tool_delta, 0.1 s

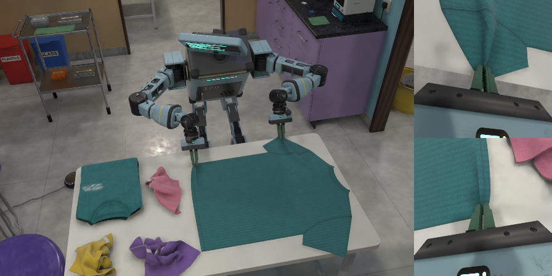R -120 1355 1390, 7 86 -50, -99 -1 -15, 5. L 321 1355 1565, 8 87 -49, -99 0 -16, 5. Base. Camera 2172, -3 65 76, 100 5 0

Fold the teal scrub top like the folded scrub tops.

R500497503500499500502 L500503502500500500502 B500500500
